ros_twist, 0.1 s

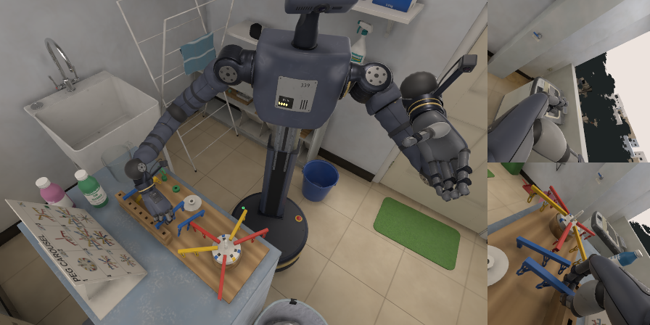R 449 -399 99, 16 -4 -99, 45 89 4, 6, tips 14 36 124, 24 57 126, 7 58 125, -10 43 56, -22 42 51. L 515 246 657, 85 -52 4, -50 -80 33, 96, tips 15 12 123, 21 -106 124, 4 -106 125, -13 -107 122, -28 -104 102. Base. Camera 876 -25 1003, -64 -12 -76, -21 98 2

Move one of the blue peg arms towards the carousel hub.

right_twist: {linear: {x: -0.001, y: -0.001, z: -0.031}, angular: {x: 0.00, y: 0.00, z: 0.00}}
right_gripper: {position: 0.000}
right_thumb: {thumb_x: 0.000, thumb_y: 0.000, thumb_z: 0.000}
right_index: {index_x: 0.000, index_y: 0.000, index_z: 0.000}
right_middle: {middle_x: 0.000, middle_y: 0.000, middle_z: 0.000}
right_ring: {ring_x: 0.000, ring_y: 0.000, ring_z: 0.000}
right_little: {little_x: 0.000, little_y: 0.000, little_z: 0.000}
left_twist: {linear: {x: 0.000, y: 0.000, z: 0.000}, angular: {x: 0.00, y: 0.00, z: 0.00}}
left_gripper: {position: 0.096}
left_thumb: {thumb_x: 0.000, thumb_y: 0.000, thumb_z: 0.000}
left_index: {index_x: 0.000, index_y: 0.000, index_z: 0.000}
left_middle: {middle_x: 0.000, middle_y: 0.000, middle_z: 0.000}
left_ring: {ring_x: 0.000, ring_y: 0.000, ring_z: 0.000}
left_little: {little_x: 0.000, little_y: 0.000, little_z: 0.000}
cmd_vel: {linear: {x: 0.000, y: 0.000}, angular: {z: 0.00}}
